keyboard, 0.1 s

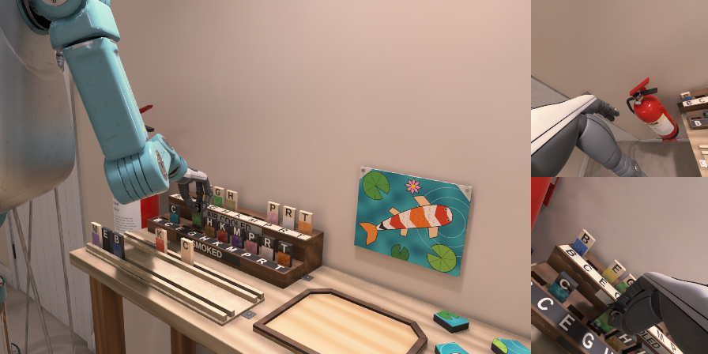R -175 389 1131, 12 98 13, 63 -18 76, 4, tips 15 36 124, 21 55 126, 5 56 125. L -501 47 1156, 0 100 0, -9 0 -100, 96, tips 15 12 123, 21 -106 124, 4 -106 125. Base. Camera 489, 1 26 97, 100 -3 0

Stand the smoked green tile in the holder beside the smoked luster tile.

R> f1 x4
